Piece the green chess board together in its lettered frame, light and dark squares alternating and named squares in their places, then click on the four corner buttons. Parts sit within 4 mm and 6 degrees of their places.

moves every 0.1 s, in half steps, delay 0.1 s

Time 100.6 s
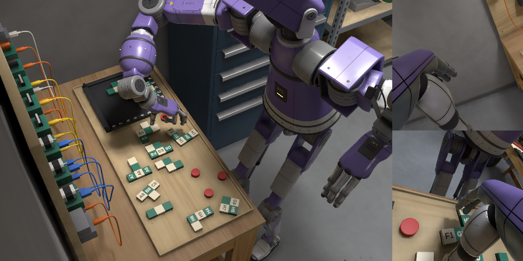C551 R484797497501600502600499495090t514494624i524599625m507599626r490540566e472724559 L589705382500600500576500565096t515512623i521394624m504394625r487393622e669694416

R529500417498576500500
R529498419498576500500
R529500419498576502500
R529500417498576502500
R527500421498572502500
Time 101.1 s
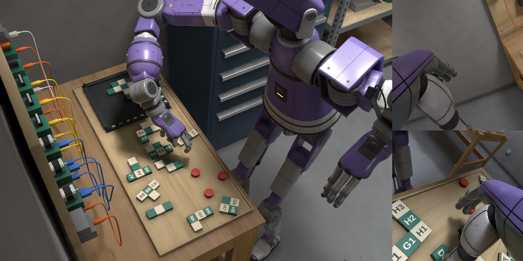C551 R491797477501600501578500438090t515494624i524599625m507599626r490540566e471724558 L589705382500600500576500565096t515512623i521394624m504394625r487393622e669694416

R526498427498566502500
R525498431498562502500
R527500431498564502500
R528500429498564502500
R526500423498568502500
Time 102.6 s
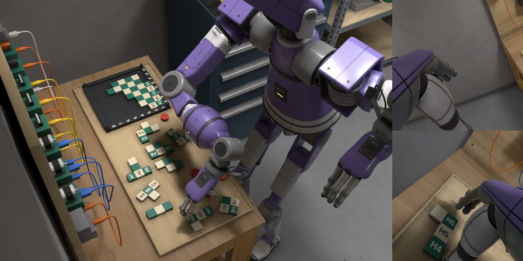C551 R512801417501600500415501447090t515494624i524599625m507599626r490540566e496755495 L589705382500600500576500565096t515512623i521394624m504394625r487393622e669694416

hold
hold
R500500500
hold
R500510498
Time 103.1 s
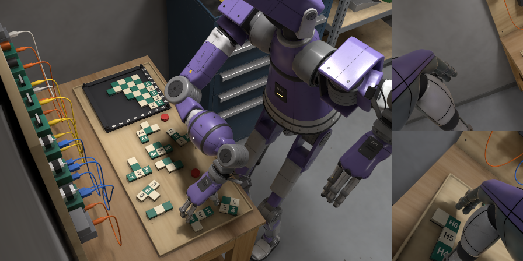C551 R513801416500600500413500451090t515494624i524599625m507599626r490540566e497755494 L589705382500600500576500565096t515512623i521394624m504394625r487393622e669694416

R500520500500500502500
R500526500
R500524500
R500522500
R500516500
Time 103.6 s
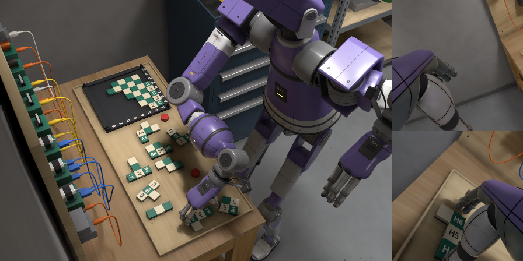C551 R513807416499600500413499451090t515494624i524599625m507599626r490540566e498757495 L589705382500600500576500565096t515512623i521394624m504394625r487393622e669694416

R500510500
hold
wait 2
Rt500504500i500496500m500496500
Rt500510500i500495500
Rt500504500i500495500m500496500
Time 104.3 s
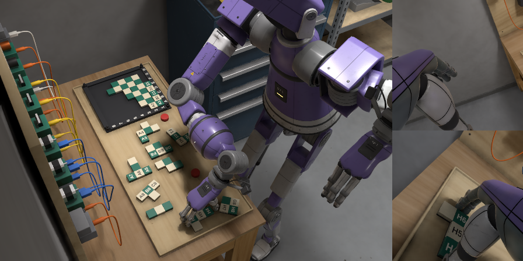C551 R513808416499600500413499451085t515496625i524596625m507597626r490540566e499758495 L589705382500600500576500565096t515512623i521394624m504394625r487393622e669694416

Ri500499500m500496500
Rt500503501i500498501m500499500
Rt501511501i500496501m500497500r500500498
Rt501517501i499493501m500495500r500500497
Rm500494500
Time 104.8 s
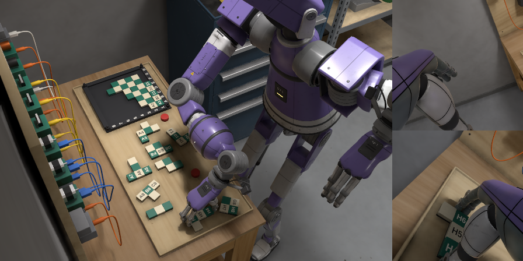C551 R513808416499600500413499451079t515501625i524595626m507595626r490540564e499758495 L589705382500600500576500565096t515512623i521394624m504394625r487393622e669694416

Rt500514501i499492501r500500497
R498498500m500493500r500500497
R500492500
R500484500r500500497e493490495
R500472500e491486495
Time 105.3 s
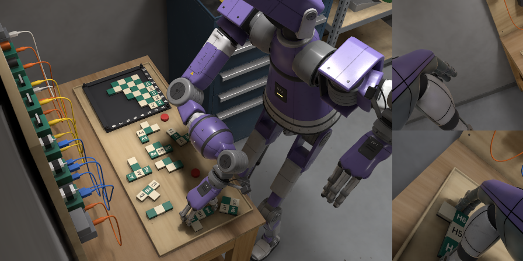C551 R513807416499600500413499451079t515501625i524594626m507595626r490540560e499758495 L589705382500600500576500565096t515512623i521394624m504394625r487393622e669694416

R500466500r500501497e493486495
R500470500e495490495
R500478500e497492496
Rr500501499
hold
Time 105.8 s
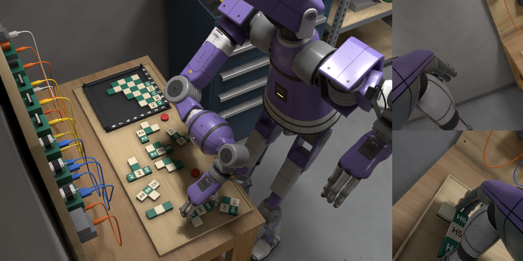C551 R512800416499600500413499451079t515501625i524594626m507595626r490541557e497754494 L589705382500600500576500565096t515512623i521394624m504394625r487393622e669694416

hold
Rr500501499
hold
R491498507
R478494517
R451490536
R428488553e447490564
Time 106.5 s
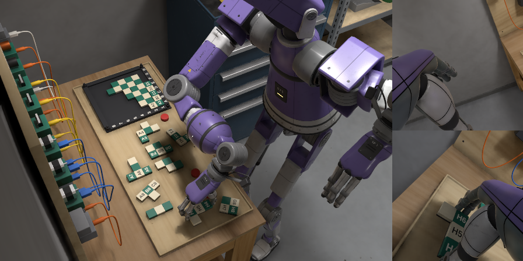C551 R510800417499600500413499451079t515501625i524594626m507595626r490543556e495755496 L589705382500600500576500565096t515512623i521394624m504394625r487393622e669694416

R408490572e436484588
R400492584e438480605
R397494591e444476616
R398498597498500498500e453472623
R406500596e466468621
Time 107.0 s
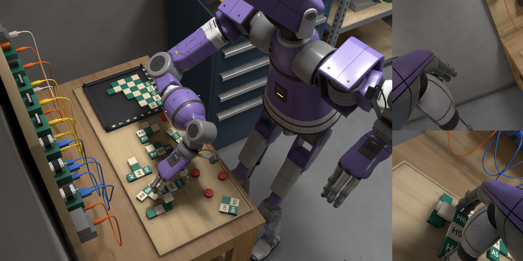C551 R485797439499600499413499451079t515501625i524594626m507595626r490543556e478749526 L589705382500600500576500565096t515512623i521394624m504394625r487393622e669694416

R406500602e476464622
R412500603e486460617
R418500604e497454615
R421500609e505448612
R425500609
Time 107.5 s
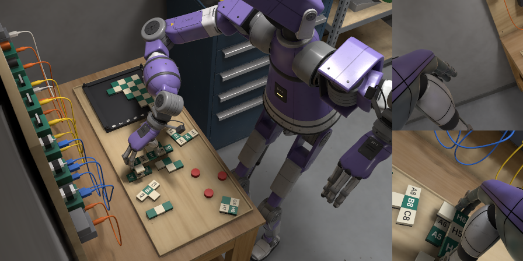C551 R461797466500600499413499451079t515501625i524594626m507595626r490543556e475737557 L589705382500600500576500565096t515512623i521394624m504394625r487393622e669694416

R431502612
R432498616498502500500
R438500619
R441500623
R445500624
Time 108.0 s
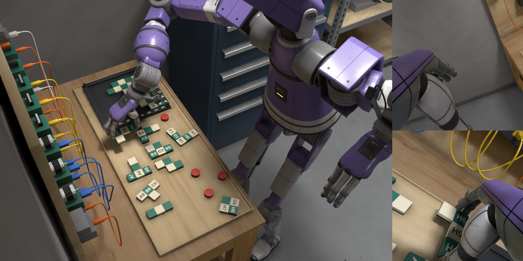C551 R444797497500600498413499451079t515501625i524594626m507595626r490543556e483722582 L589705382500600500576500565096t515512623i521394624m504394625r487393622e669694416

R451500623
R455500627500500498500
R459500630
R462500634498500500500
R470502633
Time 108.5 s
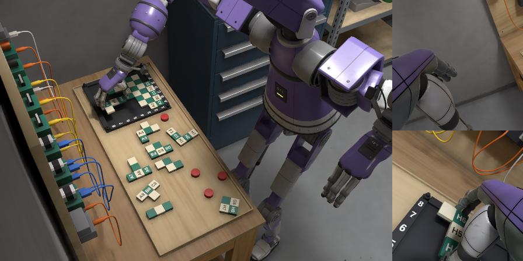C551 R432797531501600498413500451079t515501625i524594626m507595626r490543556e493707594 L589705382500600500576500565096t515512623i521394624m504394625r487393622e669694416

R474504618e522470517
R482508592e513486510
R486510575e509496507
R490514561e509504507
R492516541i500493500
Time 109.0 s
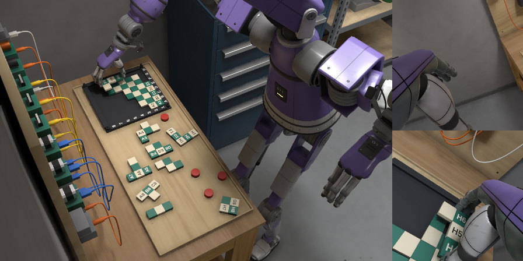C551 R427799557501600497413499452079t515501625i524594626m507595626r490543556e497703597 L589705382500600500576500565096t515512623i521394624m504394625r487393622e669695416

R497516524
R499510510
R500506500
hold
hold
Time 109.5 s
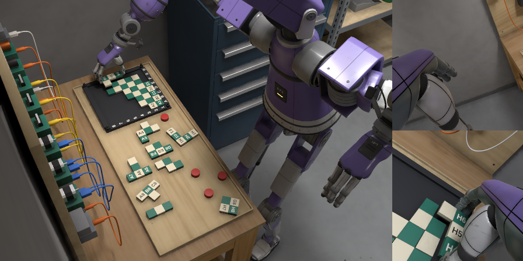C551 R426802561501600497413499451079t515501625i524594625m507595626r490543556e497705597 L589705382500600500576500565096t515512623i521394624m504394625r487393622e669695416

hold
R502504498
R502506498502500500500
R500508498
R500508498
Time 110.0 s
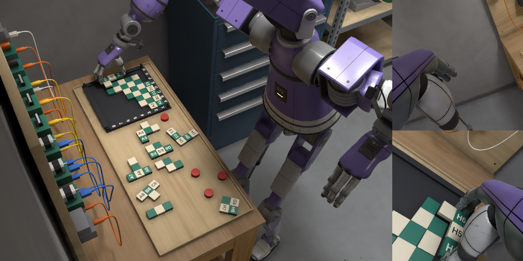C551 R426803561501600498413500451079t515501625i524594625m507595626r490543556e496705596 L589705382500600500576500565096t515512623i521394624m504394625r487393622e669695416

R502508500
R504506501
R502504500
R502506500
R500510500
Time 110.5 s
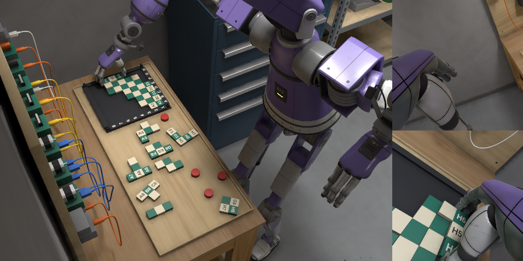C551 R427805561501600498413500451079t515501625i524594625m507595626r490543556e496706596 L589705382500600500576500565096t515512623i521394624m504394625r487393622e669695416

R498512502
hold
hold
hold
Rt500507501i500496501m499497500
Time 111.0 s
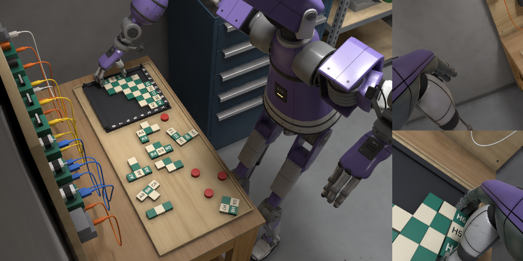C551 R427806561501600498413500451079t515501625i524594625m507594626r490543556e496707596 L589705382500600500576500565096t515512623i521394624m504394625r487393622e669695416

Rt500499500i500499500m500499500
Ri500501500m500501500
Rt500499500i500502500m500502500
Rt500499500i500503500m500503500
Rt500498500
R500500498i500502500m500502500r500500501
Rt500498500i500502500r500498505
Rm500501500r500499505
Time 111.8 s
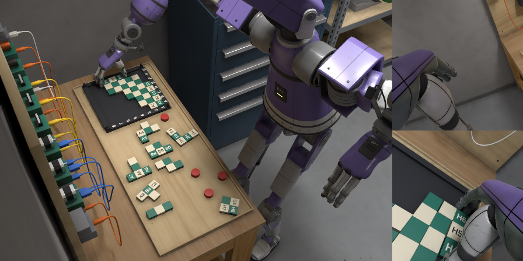C551 R427806561501600498413500451086t515497625i524598625m507598626r490543556e496707596 L589705382500600500576500565096t515512623i521394624m504394625r487393622e669695416

Rt500499500r500499505
R500498500t500499500r500499505
R500494500r500499505
R500488502
R500482502
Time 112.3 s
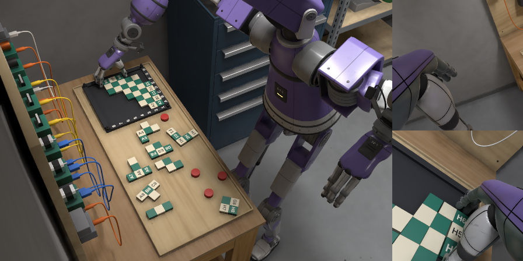C551 R427806561501600498413500451089t515495625i524600625m507599626r490540565e496706596 L589705382500600500576500565096t515512623i521394624m504394625r487393622e669695416

R500482500
hold
hold
hold
R500494498t500504500i500494500m500495500
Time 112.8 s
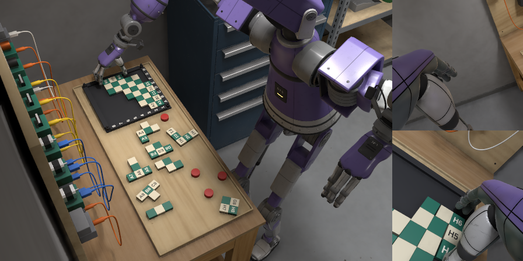C551 R427803561501600498413500451090t515495625i524600625m507599626r490540566e497705597 L589705382500600500576500565096t515512623i521394624m504394625r487393622e669695416

R503488492500498500500t500510500i500489500m500490500
R512482473500492500500t500510500i500488500m500489500
R522478453500484500500t500509500i500488500m500489500
R535480422500474500500t500509500i500488500m500488500
R544484397500466500500t500509500i500488500m500488500
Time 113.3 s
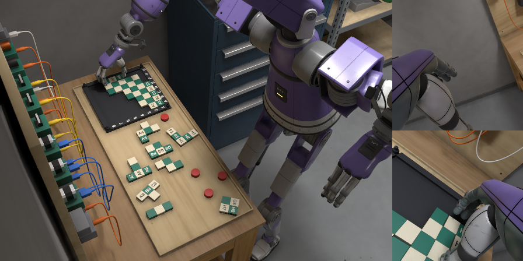C551 R431798551501600498419500442060t515508625i524582625m507583626r490540566e497702597 L589705383500600500576500565096t515512623i521394624m504394625r487393622e669695416

R550492382500462500500t500508500i500489500m500488500
R553496374500460500500t500508500i500495500m500494500
R555500374500460500500t500509500i500497500m500496500
R555500374500460500500t500503499i499497499m500497499
R555500376500460500500i500499500m500499500
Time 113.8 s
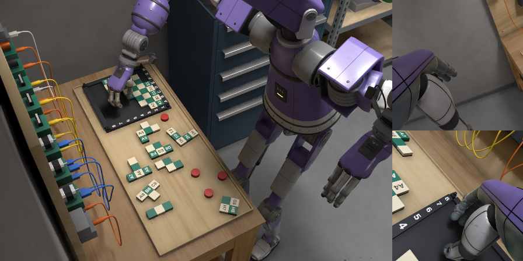C551 R445797519501600499445500417036t515520625i524572625m507572626r490540566e491710592 L589705382500600500576500565096t515512623i521394624m504394625r487393622e669695416

R555500376500458500500t500502499i500499500m500499499
R553500378500458500500t501508499i500498500m500497499r500500499
R553500378500460500500t500502500i500501500m500501500r500500501
R555500372500460500500t500501500i500499500m500499500r500500501e460560424
R555500374500460500500t500498501i500501500m500502501r500500501
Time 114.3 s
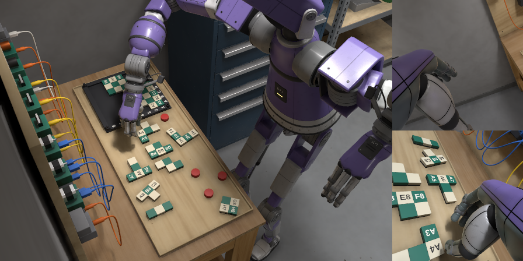C551 R459798486501600500479501402032t515523624i524571625m507570625r490540566e481726577 L589705383500600500576500565096t515512623i521394624m504394625r487393622e669694416

R553498376498460500500
R557502374498458500500i500501500
R553500376500458502500
R553502376500460502500
R555506374500460500500e489528371
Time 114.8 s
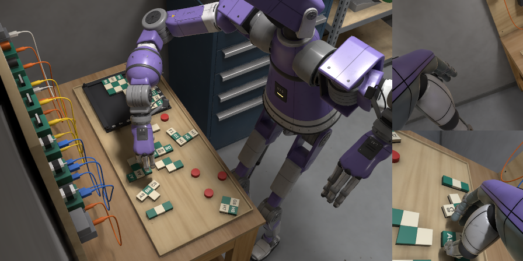C551 R473798453501600501517500402034t515522625i524571625m507571626r490540566e474739548 L589705383500600500576500565096t515512623i521394624m504394625r487393622e669694416

R552510380498460500500
R547512391498464502500
R543512405498470502500
R531512434500478502500
R520508458500486500500
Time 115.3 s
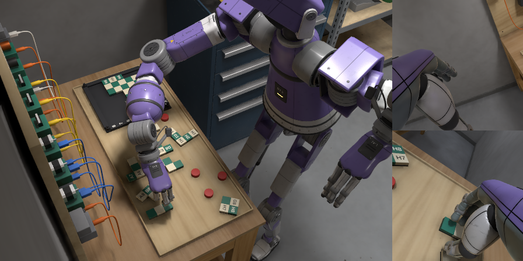C551 R484801426500600500546500411034t515522625i524571625m507571626r490540566e477744519 L589705382500600500576500565096t515512623i521394624m504394625r487393622e669695416

R507504481
hold
hold
hold
R500512500498500500500
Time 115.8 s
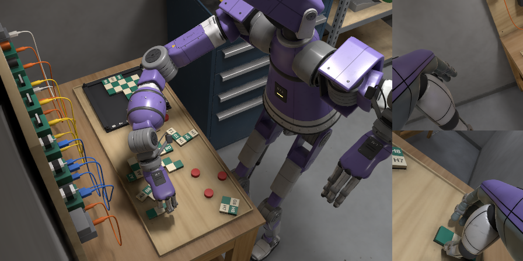C551 R485801423500600500548500412034t515522625i524571625m507571626r490540566e478744516 L589705383500600500576500565096t515512623i521394624m504394625r487393622e669695416

R500522500496498499500
R500528502496500499500
R498524500
R500522500
R500516500
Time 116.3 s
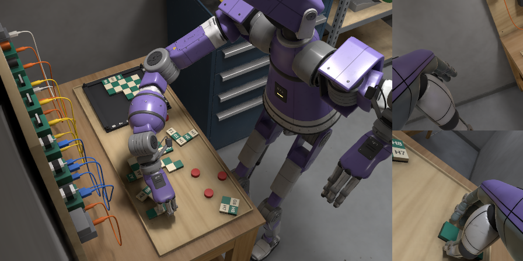C551 R485807423501600498548498413034t515522625i524571625m507571626r490540566e479748516 L589705383500600500576500565096t515512623i521394624m504394625r487393622e669695416

hold
R500502500
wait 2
Rt500506500i500496500m500494500
hold
Rt500506500i500495500m500494500
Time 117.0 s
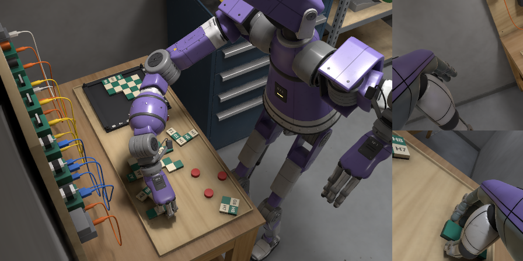C551 R485808423501600498548498412029t515525625i524569625m507568626r490540566e480748516 L589705382500600500576500565096t515512623i521394624m504394625r487393622e669695416

Ri500495500
Rt500500499i500495500m500499499
Rt500505499i500499500m500497499
Rt501512497i499498499m500495498r500500498
Rt501517496i499496499m499493498r500500497
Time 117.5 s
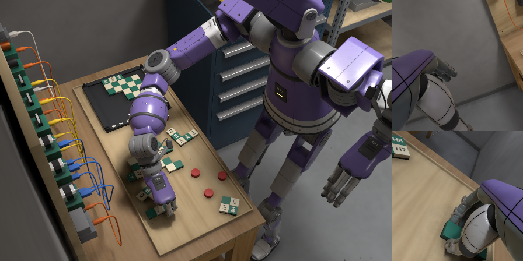C551 R485808423501600498548498412025t515526625i524566626m507566625r490540566e480748516 L589705382500600500576500565096t515512623i521394624m504394625r487393622e669695416

Ri499494498m499492497
R500498500t501515496i499493498r500500497
R500492500r500500497
R500482500
R498470500r500500497
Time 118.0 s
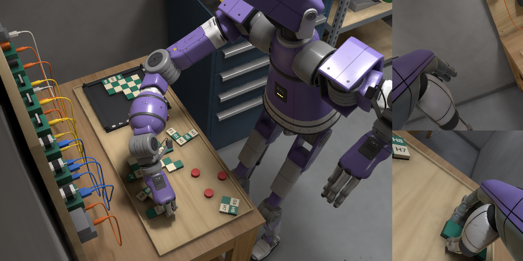C551 R485808423501600498548498412023t515528624i523566625m506566625r490540562e480748516 L589705382500600500576500565096t515512623i521394624m504394625r487393622e669695416

R500466500e490480503
R500470500e490482501
R500482500r500501497e494488501
R500494500
hold
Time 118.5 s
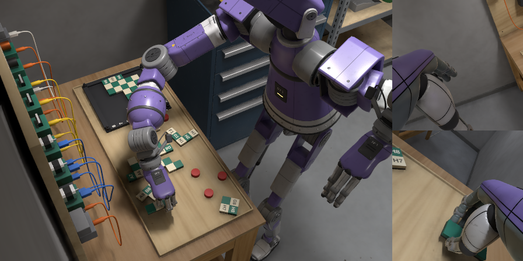C551 R485801423500600498548498412023t515528624i523566625m506566625r490541558e477744517 L589705382500600500576500565096t515512623i521394624m504394625r487393622e669694416

Rr500501499
hold
R497498508500502500500
R493494519500508500500
R482492542500518500500
R470488571500530500500
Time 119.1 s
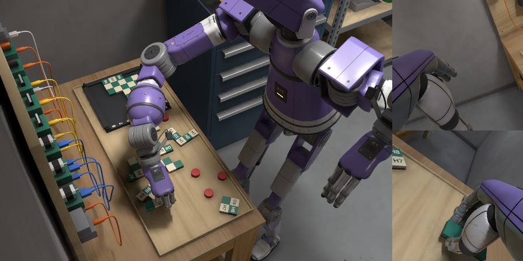C551 R484800428500600498543498410023t515528624i523566625m506566625r490542556e476743522 L589705382500600500576500565096t515512623i521394624m504394625r487393622e669694416

R459488597500540500500
R454488617500546500500
R451494627500552498500
R449498626500552498500
R449500626502552498500
